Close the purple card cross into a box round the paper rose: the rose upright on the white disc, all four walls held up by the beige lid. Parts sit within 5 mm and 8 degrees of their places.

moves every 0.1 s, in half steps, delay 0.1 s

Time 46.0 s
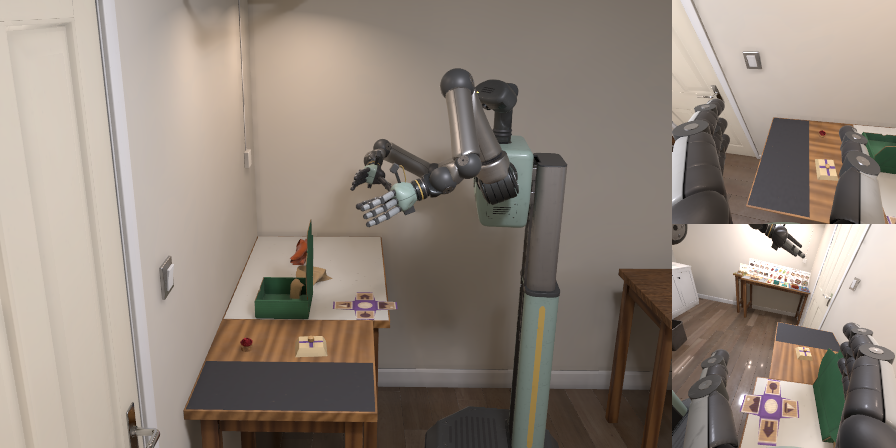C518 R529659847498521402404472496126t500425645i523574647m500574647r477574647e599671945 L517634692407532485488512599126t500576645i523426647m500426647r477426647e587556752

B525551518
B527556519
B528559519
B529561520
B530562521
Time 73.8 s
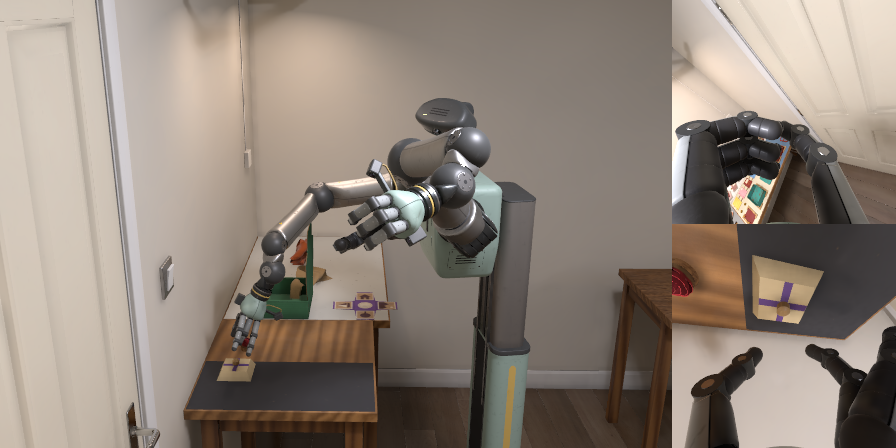C518 R424736709451586488525500403049t500466645i523603629m500533646r477602629e487648783 L503583493421522442466562570000t500500645i523489608m500489608r477489608e541578604

hold
L506498501
L509502498500498500500
L511506494500496500500
L514510489500492500500e487516495
L521514484502490498500e483522495
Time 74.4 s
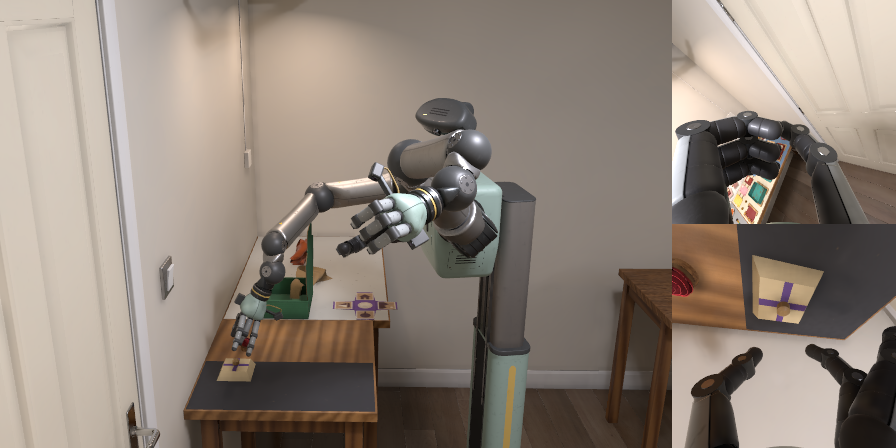C518 R424736709451586488525500403049t500466645i523603629m500533646r477602629e487648783 L505585491423522440463562569000t500500645i523489608m500489608r477489608e540579603

L527518479503488496500e483524493
L531520475500484498500e479526492
L538520473498482498500e475530493
L542520471499482496500e475534491
L546518472499480496500e474540489
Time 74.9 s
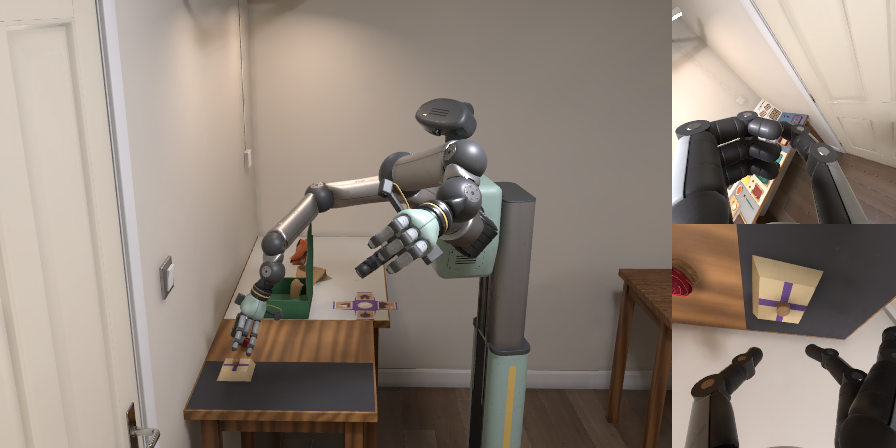C518 R424736709451586488525500403049t500466645i523603629m500533646r477602629e487648783 L515592481435525428455563563000t500500645i523489608m500489608r477489608e536586601

L552514471495478495500e471544490
L556510472493478495500e471552490
L556504476491478494500e474554489
L557496478489478494500e473558491
L556486484487478493500e476558487
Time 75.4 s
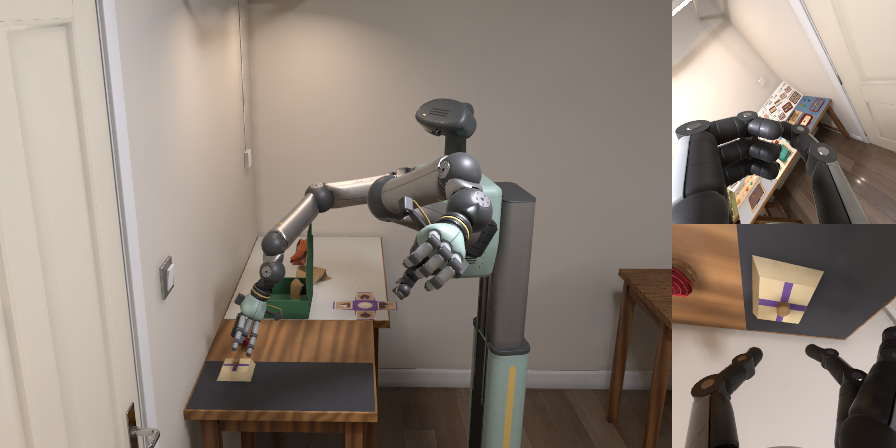C518 R424736709451586488525500403049t500466645i523603629m500533646r477602629e487648783 L530594473453522415447570548000t500500645i523489608m500489608r477489608e529600597

L553478490485480491500e477564492
L545470497482482490500e480568486
L536460505478486488500e482572490
L524454513476488487500e483574491
L508448520476492485500e492578490
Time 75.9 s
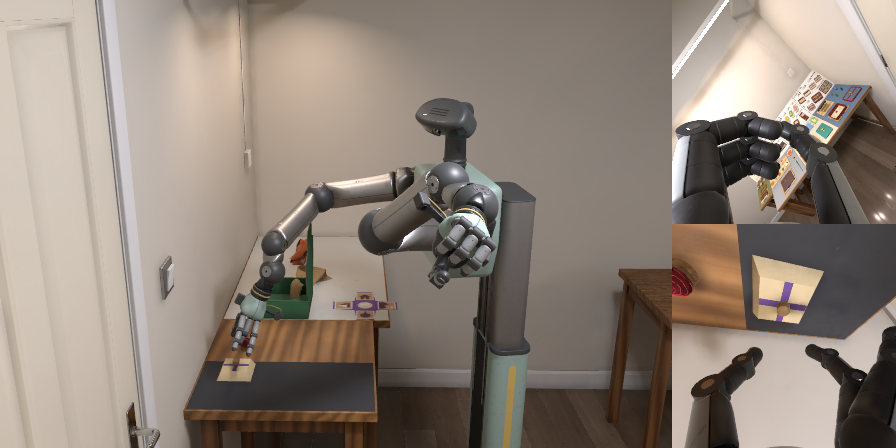C518 R424736709451586488525500403049t500466645i523603629m500533646r477602629e487648783 L539586473466511407449581528000t500500645i523489608m500489608r477489608e525618594

L493444527477494483500e499580485
L477444536475498481500e502580492
L456448547476504479500e502576492
L438458555478508477500e511576494
L419468562481510474500e516576493
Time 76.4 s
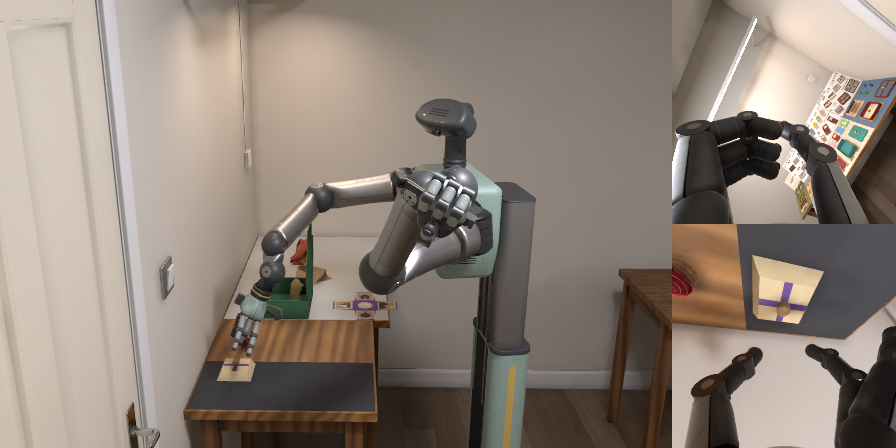C518 R424736709451586488525500403049t500466645i523603629m500533646r477602629e487648783 L529572483466497406466594509000t500500645i523489608m500489608r477489608e527639590

L406482567483512472500e520578494
L393502571485514471500e525574495
L383522577488516467500e529572495
L378544582491518464500e533568496
L378566584493518462500e537564497
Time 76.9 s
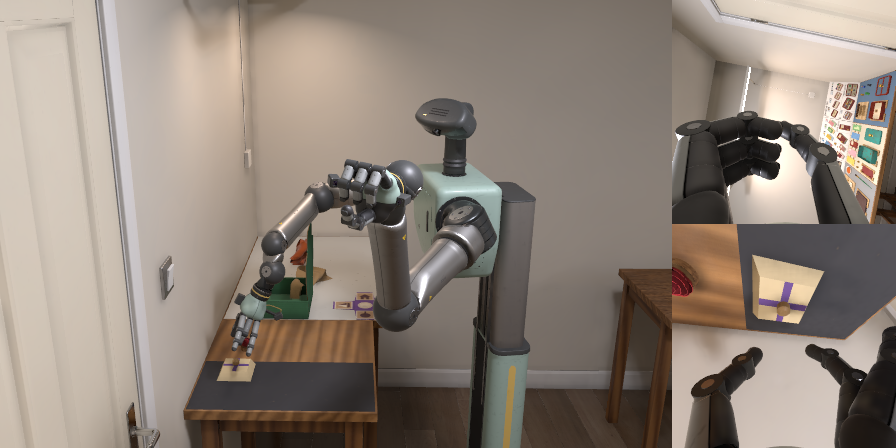C518 R424736709451586488525500403049t500466645i523603629m500533646r477602629e487648783 L494578505452499412500600499000t500500645i523489608m500489608r477489608e536659587

L382588585497518463500e541560498
L392608587499516461500e545556499
L404624587501514462500e545550500
L416640586504512460500e545546500
L433652585504510460500e547542501
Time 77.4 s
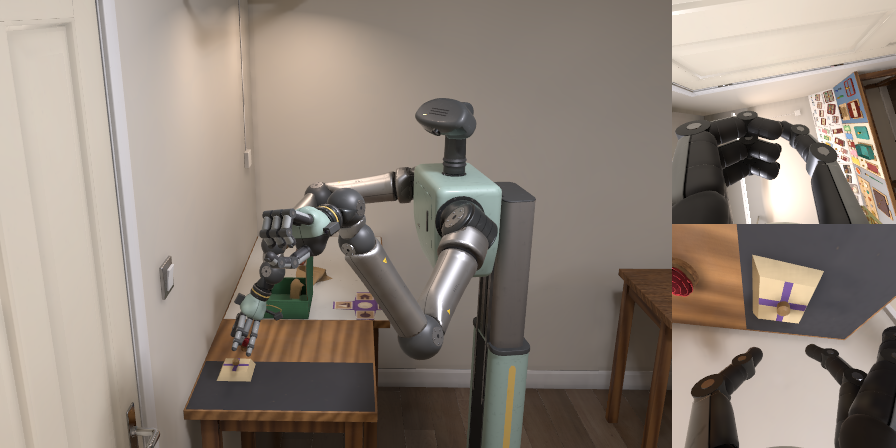C518 R424736709451586488525500403049t500466645i523603629m500533646r477602629e487648783 L469609527445517418533594497000t500500645i523489608m500489608r477489608e550674585

L450660582504508460500e549536501
L469664577506506460500e549530501
L485666577506506460500e547528501
L502658572503504462500e544524502
L517654569503502464500e544522502
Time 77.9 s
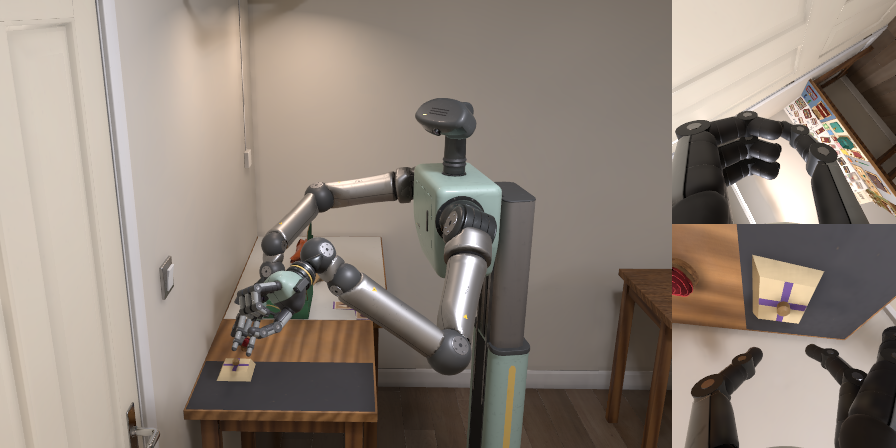C518 R424736709451586488525500403049t500466645i523603629m500533646r477602629e487648783 L461655548451539422565576497000t500500645i523489608m500489608r477489608e566681584

L533644563503502466500e542518502
L542638559502502468500e540516504
L549626554499500471500e538512503
L555614551499500473500e534510504
L558602546499500473500e532510504
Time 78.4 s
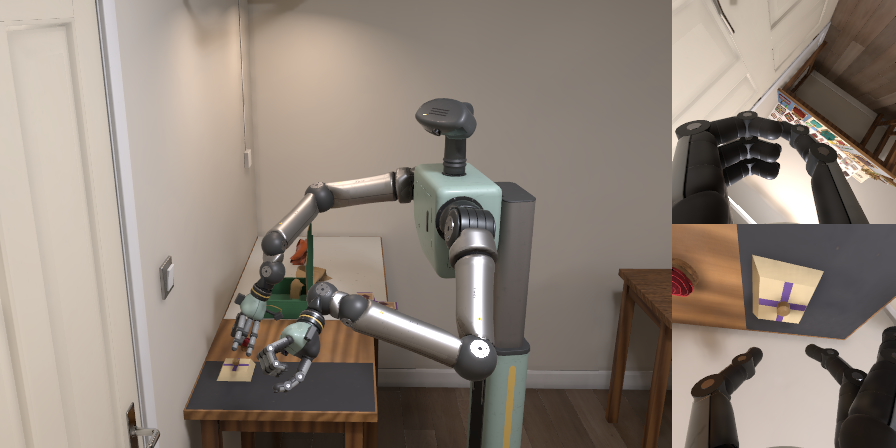C518 R424736709451586488525500403049t500466645i523603629m500533646r477602629e487648783 L473693563464550422584554495000t500500645i523489608m500489608r477489608e579684583

L559592542499500475500e530508504
L558578538500500480500e526508505
L557568533499500482500e526506505
L554558529499500484500e522504504
L548548526499502485500e518504503
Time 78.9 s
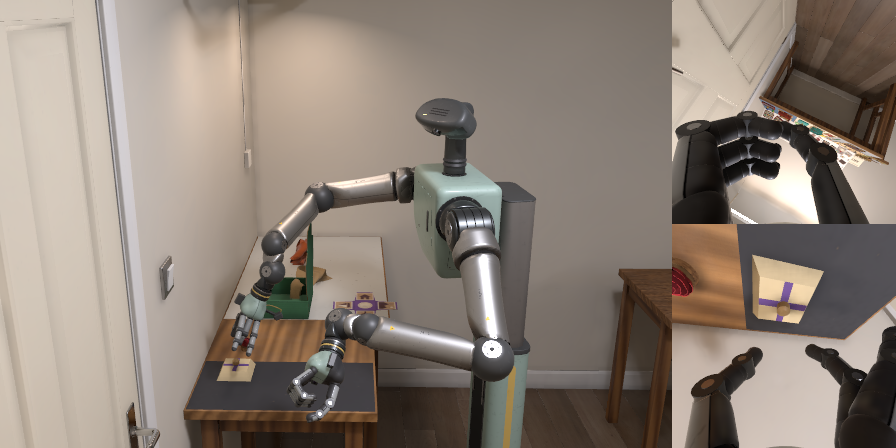C518 R424736709451586488525500403049t500466645i523603629m500533646r477602629e487648783 L489715573473555421593537494000t500500645i523489608m500489608r477489608e587684583

L543536522498500487500
L535528517498500489500
L526520513499500494500
L518512510501500496500
L511506506
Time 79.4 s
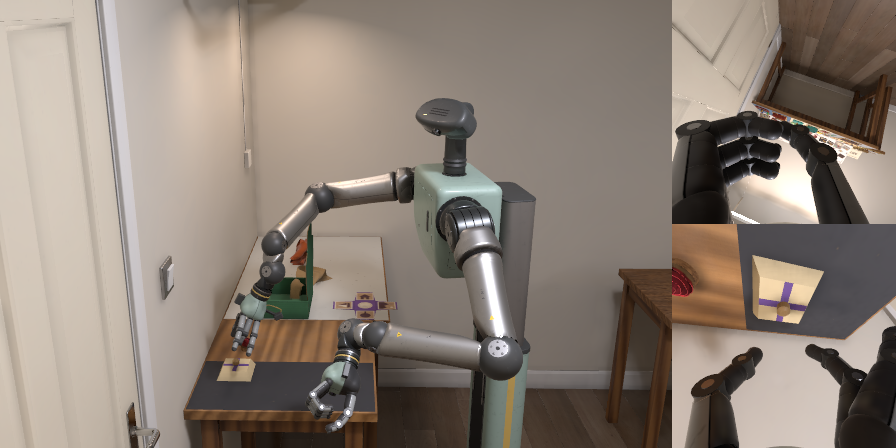C518 R424736709451586488525500403049t500466645i523603629m500533646r477602629e487648783 L498723577477556421596529493000t500500645i523489608m500489608r477489608e591683583

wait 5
L502498500
hold
hold
hold
L499498504
L494498509500502500500
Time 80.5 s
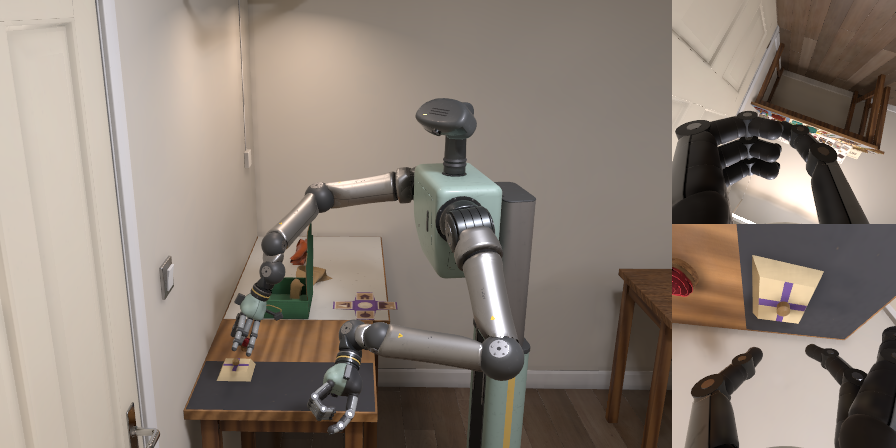C518 R424736709451586488525500403049t500466645i523603629m500533646r477602629e487648783 L497723577477556421596529493000t500500645i523489608m500489608r477489608e591683583

L489498516502506502500
L479500526503512505500
L470500537505514505500
L462500550507518505500
L456502561509522508500
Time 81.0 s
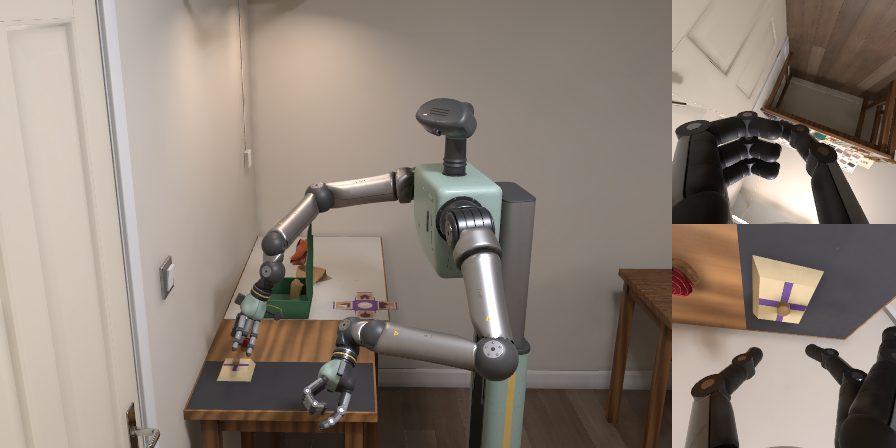C518 R424736709451586488525500403049t500466645i523603629m500533646r477602629e487648783 L490724585467558426593532483000t500500645i523489608m500489608r477489608e587684583

L452500570510524510500
L448498580512528511500
L448498590513532509500
L450498600513536509500
L453496607515538509500
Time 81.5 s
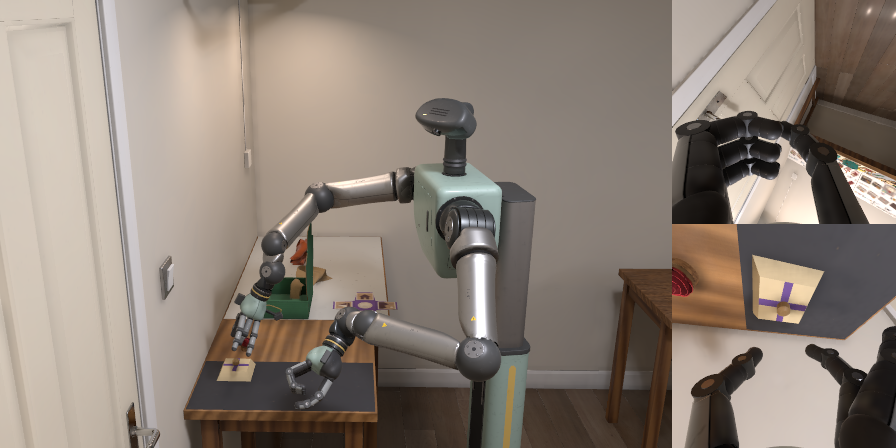C518 R424736709451586488525500403049t500466645i523603629m500533646r477602629e487648783 L475724609443561445582543463000t500500645i523489608m500489608r477489608e576683583

L460494612515538507500
L467496618515540505500
L477496620516542503500e453488503
L489498620515544499500e453484503
L502502616513544496500e451476501
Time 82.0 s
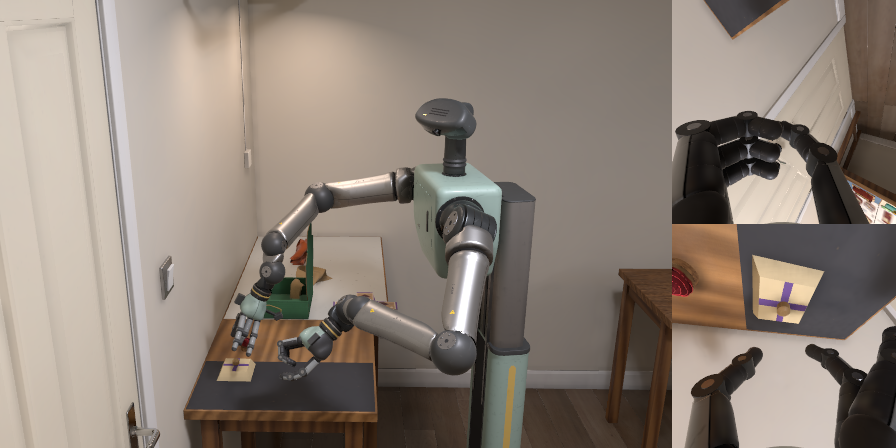C518 R424736709451586488525500403049t500466645i523603629m500533646r477602629e487648783 L467724641427565479562552441000t500500645i523489608m500489608r477489608e563679583

L513504611513542494500e451470499
L523508602512540492500e453468499
L535512590509540487500e453462499
L544516576507538485500e458458498
L551520563503536482500e460456496
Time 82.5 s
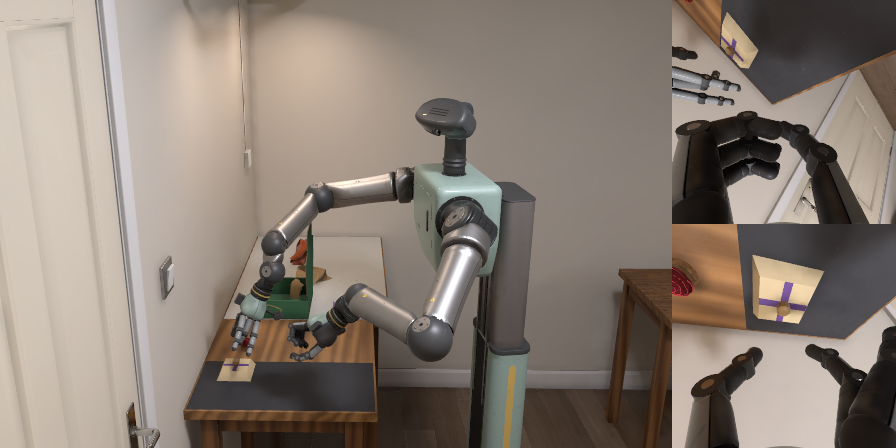C518 R424736709451586488525500403049t500466645i523603629m500533646r477602629e487648783 L475727670433572514540552425000t500500645i523489608m500489608r477489608e550669583

L558522548502532480500e462454499
L563524535500530480500e466450497
L562526518498526477500e472454499
L562524504496522477500e476452499
L562522496494518477500e478454500
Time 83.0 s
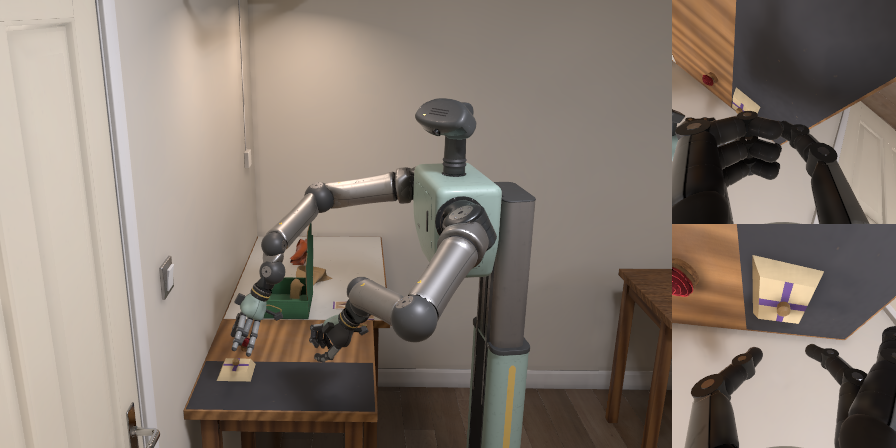C518 R424736709451586488525500403049t500466645i523603629m500533646r477602629e487648783 L491734675451583527530545416000t500500645i523489608m500489608r477489608e542657582

L560520487492516476500e480458500
L556518482492512478500e482460501
L551514477492510480500e485462501
L546512474491508482500e487464502
L542510473491506482500e490470500
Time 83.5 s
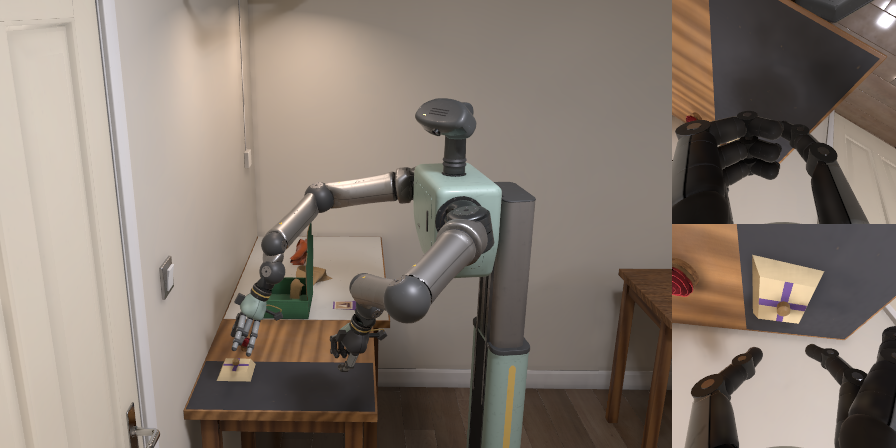C518 R424736709451586488525500403049t500466645i523603629m500533646r477602629e487648783 L506739669471593524528532410000t500500645i523489608m500489608r477489608e539646582

L535506476493504484500e492472500
L530504479494502489500e494476501
L523504484496502491500e493480503
L518502489495500493500
L511498494497500495500
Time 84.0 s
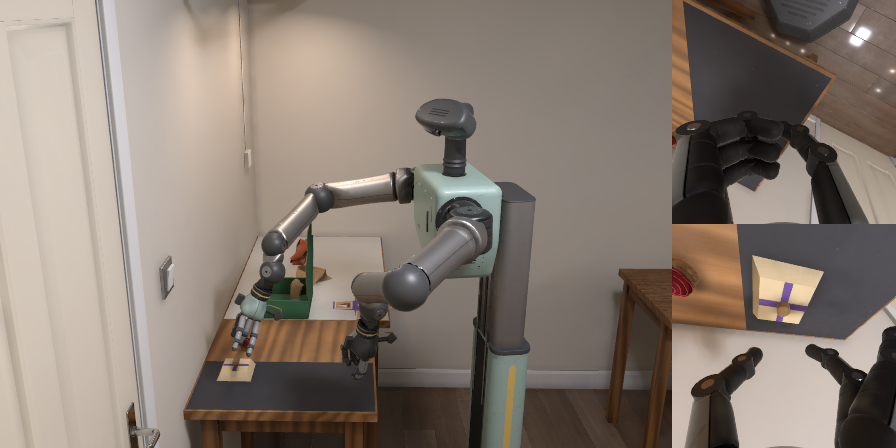C518 R424736709451586488525500403049t500466645i523603629m500533646r477602629e487648783 L514741663482596519529524407000t500500645i523489608m500489608r477489608e537640582

L504498499
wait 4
Rt500499501i500499501m500501501r500499501
Rt500490502i500494505m500510502r500494505
Rt500476504i500484512m500521503r500484512
Rt500466501i500476515m500534501r500476515
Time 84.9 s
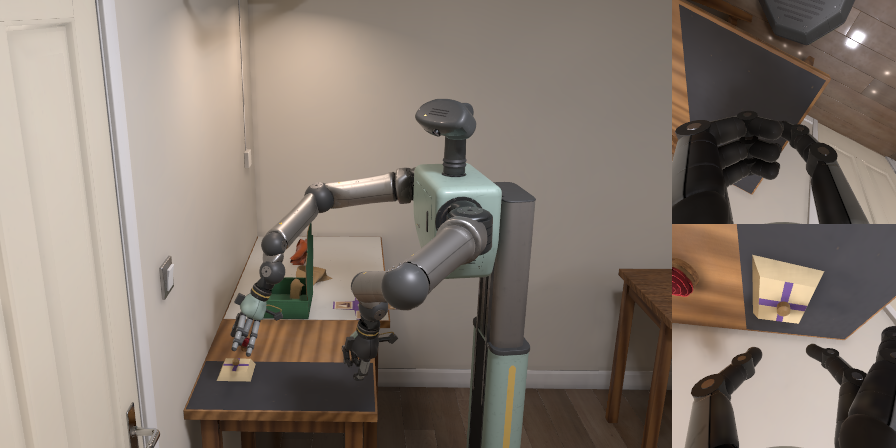C518 R424736709451586488525500403059t500461646i523600631m500538648r477600631e487648783 L514741663483597519529524407000t500500645i523489608m500489608r477489608e538640582

Rt500468498i500477513m500532498r500477513
Rt500480497
Rt500487496m500510497
Rt500492497
Rt500496499
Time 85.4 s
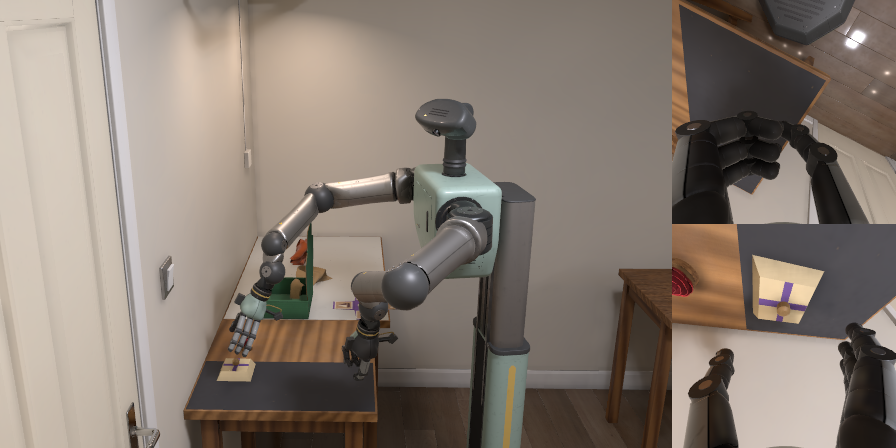C518 R424736709451586488525500403126t500427646i523575646m500573647r477575646e487648783 L514741663483597519529524407000t500500645i523489608m500489608r477489608e538640582

Rt500498499
R505500505498500500500
R510504510496498499500
R515508519494498497500
R519512526493496495500
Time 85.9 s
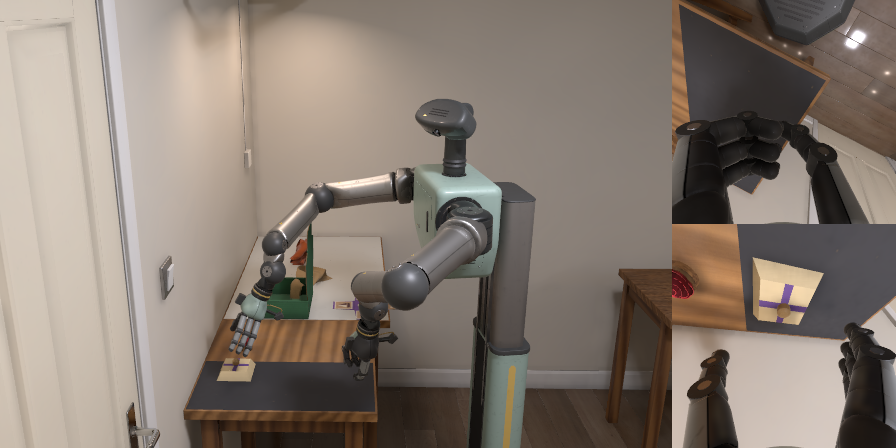C518 R426737710452586486526498403126t500425645i523575646m500574646r477574646e488649787 L514741663483597520529524407000t500500645i523489608m500489608r477489608e538640582

R526514532491494494500
R534516537487494493500e516504562
R543514543485494493500
R550512544485492493500
R558512546483492491500
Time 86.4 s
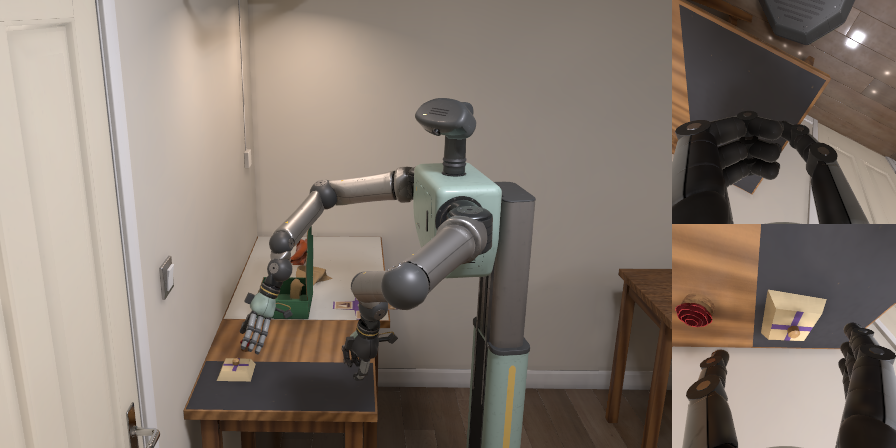C518 R436742720459587473531485406126t500425645i523575646m500574646r477574646e494651805 L514741663483597519529524407000t500500645i523489608m500489608r477489608e538640582

R565504545479492492500e543502586
R573498543477492492500e550498589
R580490542477492493500e559502587
R582482538476492495500e564500582
R583474532474494495500e568494578
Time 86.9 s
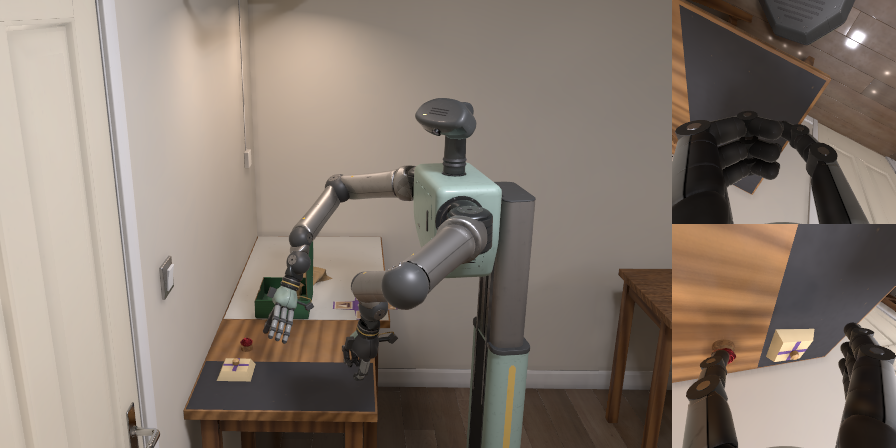C518 R454741730466582455536466413126t500425645i523575646m500574646r477574646e509651829 L514741663483597519529524407000t500500645i523489608m500489608r477489608e538640582

R583468526474494495500e570492571
R581460524476496497500e573490565
R578456519478496500500e574488559
R571454514477496502500e568484548
R563452510479498502500
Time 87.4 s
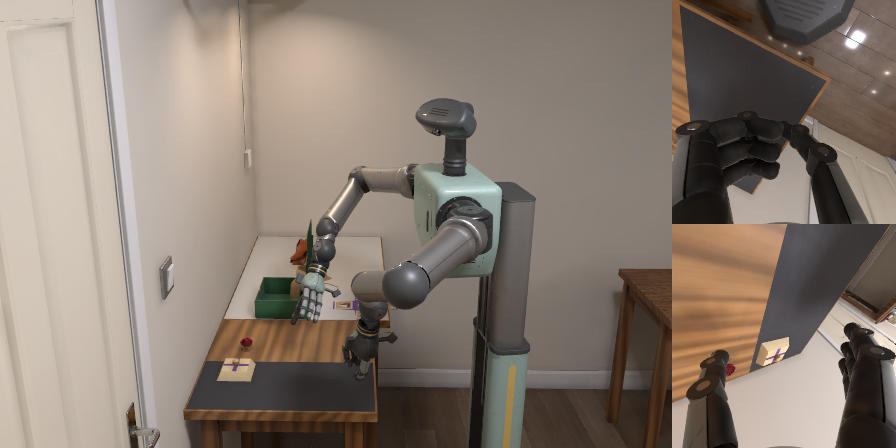C518 R478729737470569434539446425126t500425645i523575646m500574646r477574646e530647847 L514741663483597519529524407000t500500645i523489608m500489608r477489608e538640582

R554454506482500501500
R546458503484500501500
R536464501487500502500
R526472501491500502500
R518482501493500503500
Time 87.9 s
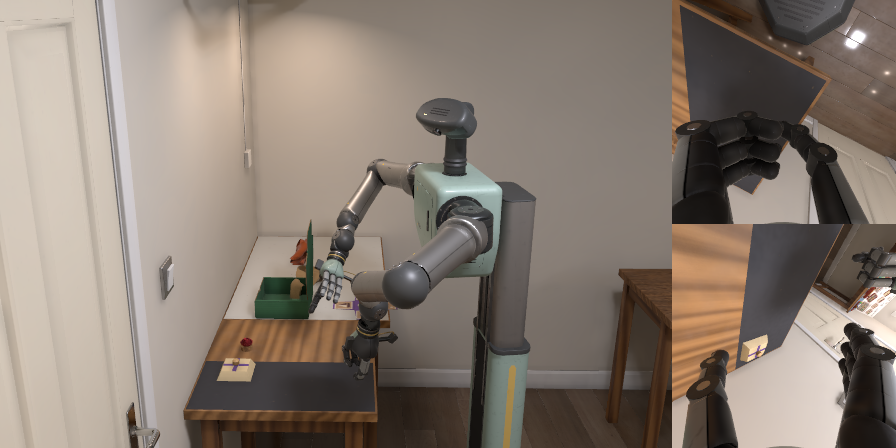C518 R489719738469560426539438433126t500425645i523575646m500574646r477574646e543644853 L514741663483597519529524407000t500500645i523489608m500489608r477489608e538640582

hold
hold
hold
hold
hold
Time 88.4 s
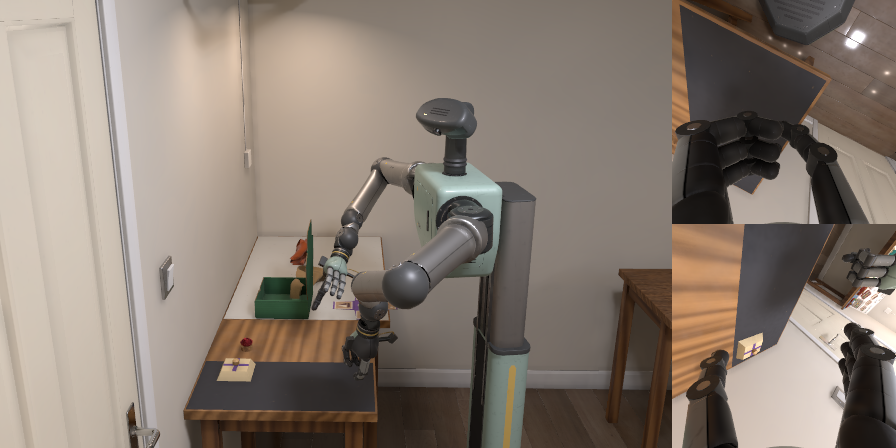C518 R490718738468558425540436434126t500425645i523575646m500574646r477574646e544644854 L514741663483597519529524407000t500500645i523489608m500489608r477489608e537640582

R504498499
R505498497
hold
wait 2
R502500502
R501506515502502500500
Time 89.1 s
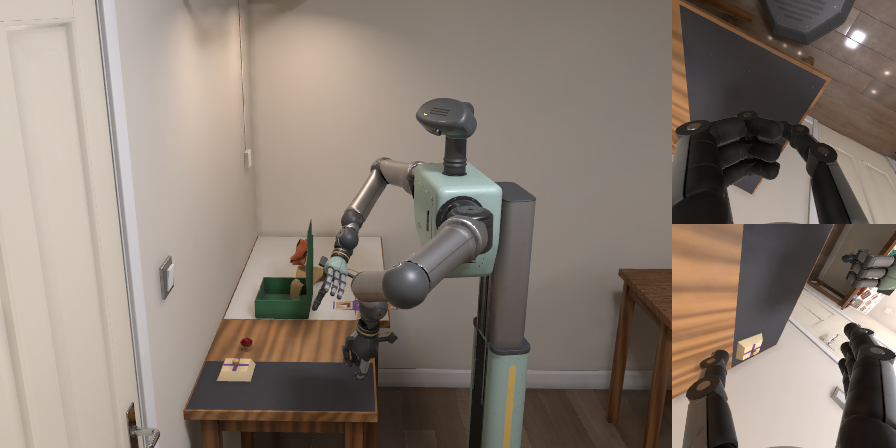C518 R490718738468558425540437434126t500425645i523575646m500574646r477574646e544644854 L514741663483597519529524407000t500500645i523489608m500489608r477489608e537640582

R499516536506506499500
R500526561512510500500
R506536585516514501500
R512544608520518500500
R520548626524522501500
